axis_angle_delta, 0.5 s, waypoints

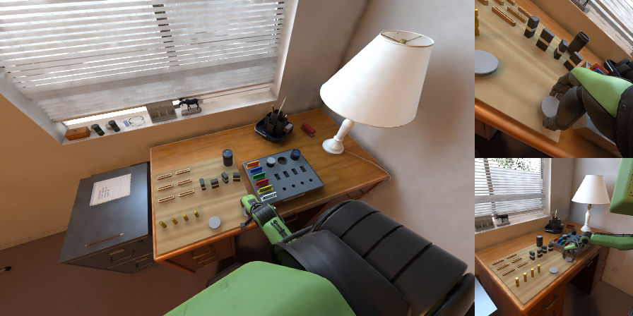R 357 -216 26, 0 0 -100, 99 -14 0, 45, tips 15 15 124, 24 75 125, 6 75 125, -10 40 65. Base. Head -28 52. Camera 116 -35 812, 54 -29 -79, -47 -88 0

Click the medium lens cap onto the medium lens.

position: 0.1 -0.3 1.8; rotation: -0.45 -0.89 0.00 1.0; gripper: 2.8; thumb: 0.1 2.0 -0.3; index: -0.1 -1.0 -0.1; middle: 0.0 -1.0 -0.2; ring: 0.0 0.0 -0.5
base: 0.0 0.0 0.0
head: 0.1 0.0
